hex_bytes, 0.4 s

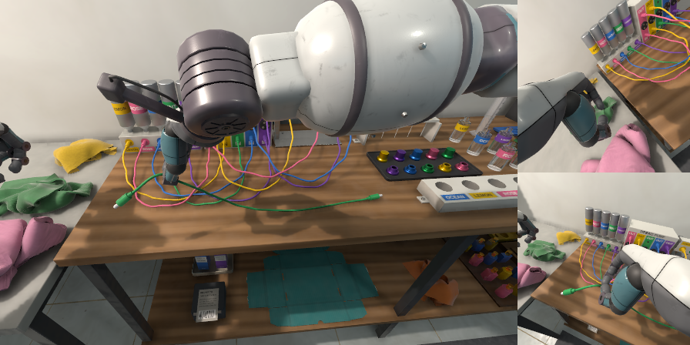R -168 279 348, -40 91 -7, -16 0 99, 0, tips 23 50 135, 28 65 136, 9 56 78. L -518 310 380, 0 100 0, -9 0 -100, 5, tips 24 -40 133, 27 -76 136, 9 -54 93. Base. Head -5 38. Camera 1248, 0 62 79, 100 0 0

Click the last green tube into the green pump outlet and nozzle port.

88C900C3579E75C8F5FF9800800800800800800800800800800800800800800800F64800800800800800800800800800800800800800800
